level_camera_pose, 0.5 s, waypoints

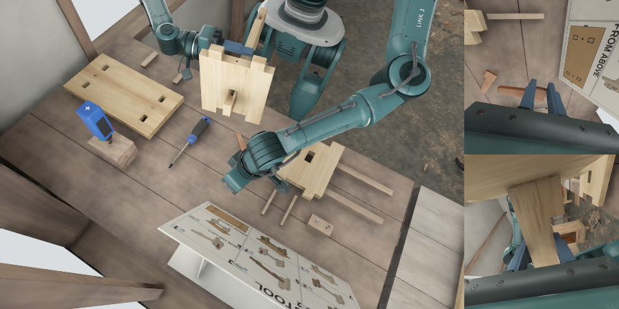R 65 501 526, 96 1 -28, -1 100 1, 44. L 44 655 254, -23 97 7, -69 -11 -71, 21. Base. Camera 750, 5 89 45, 100 -6 0
R516625381596501472499600501044 L511664314477597507431489429021 B500500500

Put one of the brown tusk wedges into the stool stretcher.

R516625381596501472499600500034 L511641316437576515427449454000
